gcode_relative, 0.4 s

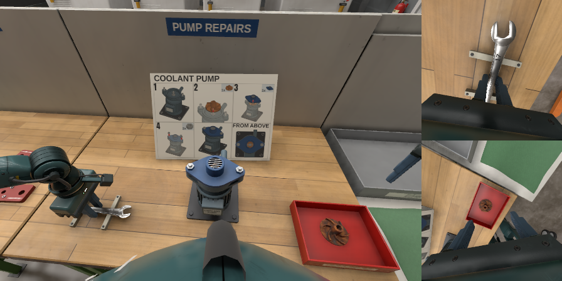R 295 -368 234, -2 0 -100, -80 -60 1, 80. L 329 350 18, -1 0 -100, -100 4 1, 18. Base. Head 3 45. Camera 111 4 531, 71 4 -70, 5 -100 0

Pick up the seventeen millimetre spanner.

T2 G91 G1 X0.1 Y0.0 Z9.5 A0.0 B0.0 C0.0 S0.7
